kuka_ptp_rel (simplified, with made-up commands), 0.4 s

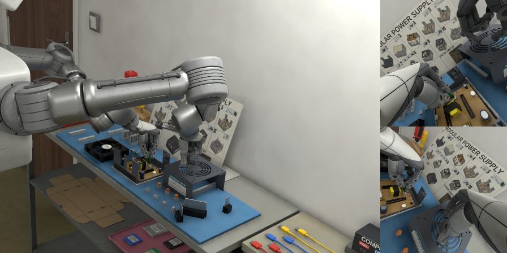R joints 95 58 -114 96 -107 23 -136, 644 -173 111, 0 0 -100, 87 49 0, 9, tips 17 33 123, 18 69 123, 7 47 80, -11 43 71. L joints 72 34 -94 112 26 -79 106, 617 -4 72, 8 0 -100, -100 2 -8, 0, tips 17 -42 134, 27 -57 136, 7 -58 136, -11 -47 60. Torso joints 782. Base. Camera -435 -1270 922, 64 65 -41, 74 -67 9

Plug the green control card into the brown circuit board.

R: GRIP(8.6)
L: PTP_REL {A1 -1.53, A2 -0.71, A3 -0.42, A4 0.04, A5 -4.98, A6 -2.69, A7 3.74}
